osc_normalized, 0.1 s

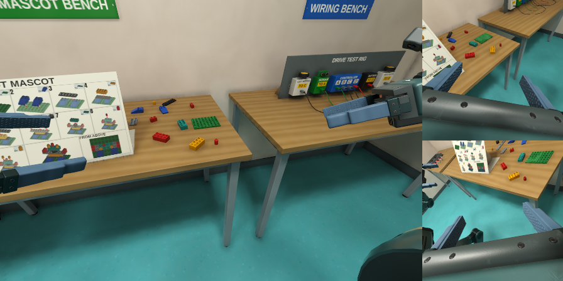R 335 -342 262, 55 68 -49, 65 -72 -26, 110. L 404 139 255, 61 -67 -42, -79 -54 -28, 110. Base. Camera 114 -27 414, 79 -25 -57, -30 -95 0

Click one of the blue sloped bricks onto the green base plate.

[0.000, 0.000, 0.000, 0.000, 0.000, 0.000, -1.00, 0.000, 0.000, 0.000, 0.000, 0.000, 0.000, -1.00, 0.038, 0.007, 0.006]
